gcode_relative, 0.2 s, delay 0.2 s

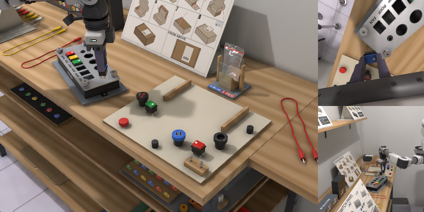R 619 1 120, -1 0 -100, 80 60 0, 26. Base. Camera -36 -823 736, 59 54 -60, 66 -75 -4

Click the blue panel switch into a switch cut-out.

G91 G1 X6.4 Y46.8 Z-3.2 A-0.2 B0.1 C-19.5 S0.0
